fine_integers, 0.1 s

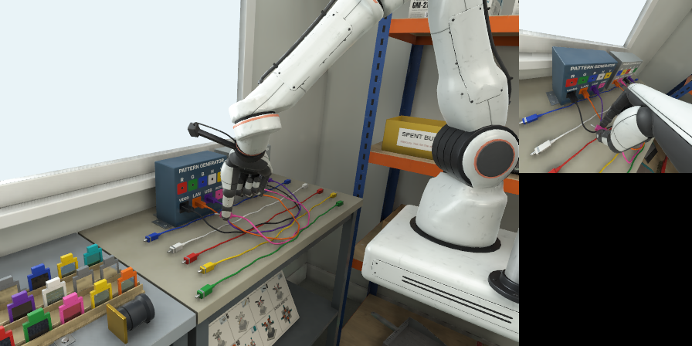R 521 202 86, 16 9 -98, 53 -85 0, 0, tips 21 52 176, 23 79 178, 9 64 89, -15 61 79, -31 60 72. Base. Camera 6 783 427, 56 -77 -30, -79 -60 6
52134,20207,8590,-29643,-8430,-2804,0,2146,5179,17615,2288,7851,17789,936,6439,8866,-1467,6107,7931,-3118,5976,7225,0,0,0

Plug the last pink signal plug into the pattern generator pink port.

52803,17223,8595,-30413,-6164,-2910,28,2445,7548,16728,2686,5478,16811,929,6379,8892,-1504,6161,7898,-3049,5967,7222,8,0,0
